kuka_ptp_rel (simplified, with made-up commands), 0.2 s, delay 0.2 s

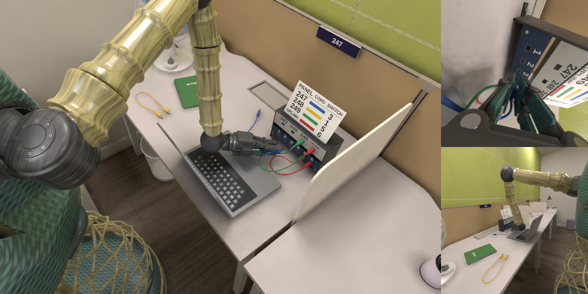R joints 108 12 -17 122 47 74 102, 523 -630 61, 32 -91 -27, 22 -20 95, 11. Torso joints 668. Base. Camera -178 -601 895, 61 15 -78, 25 -97 1

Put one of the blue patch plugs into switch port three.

PTP_REL {A1 -0.99, A2 0.34, A3 -0.57, A4 -1.45, A5 -1.39, A6 1.26, A7 1.12}
GRIP(0.2)
